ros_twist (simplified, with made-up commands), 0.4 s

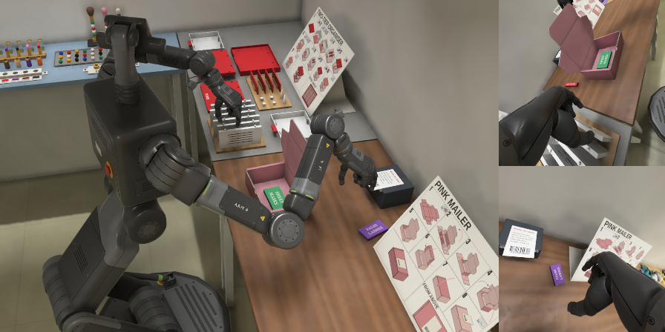R 538 -335 1002, 0 0 -100, 72 -70 0, 48, tips 15 4 125, 15 90 125, 6 44 74, -10 40 66, -21 39 59. L 388 187 942, 0 0 -100, -55 83 0, 33, tips 15 -13 125, 15 -80 125, 7 -44 74, -10 -41 66, -21 -39 59. Base. Camera -323 -1238 2088, 37 67 -65, 88 -48 1

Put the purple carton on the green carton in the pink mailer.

right_twist: {linear: {x: -0.001, y: 0.001, z: 0.001}, angular: {x: -0.01, y: -0.01, z: 0.00}}
right_gripper: {position: 0.048}
right_thumb: {thumb_x: 0.000, thumb_y: 0.000, thumb_z: 0.000}
right_index: {index_x: 0.000, index_y: 0.000, index_z: 0.000}
right_middle: {middle_x: 0.000, middle_y: 0.000, middle_z: 0.000}
right_ring: {ring_x: 0.000, ring_y: 0.000, ring_z: 0.000}
right_little: {little_x: 0.000, little_y: 0.000, little_z: 0.000}
left_twist: {linear: {x: 0.000, y: 0.001, z: 0.000}, angular: {x: 0.00, y: 0.00, z: 0.00}}
left_gripper: {position: 0.034}
left_thumb: {thumb_x: 0.000, thumb_y: 0.000, thumb_z: 0.000}
left_index: {index_x: 0.000, index_y: 0.000, index_z: 0.000}
left_middle: {middle_x: 0.000, middle_y: 0.000, middle_z: 0.000}
left_ring: {ring_x: 0.000, ring_y: 0.000, ring_z: 0.000}
left_little: {little_x: 0.000, little_y: 0.000, little_z: 0.000}
cmd_vel: {linear: {x: 0.038, y: -0.001}, angular: {z: 0.254}}
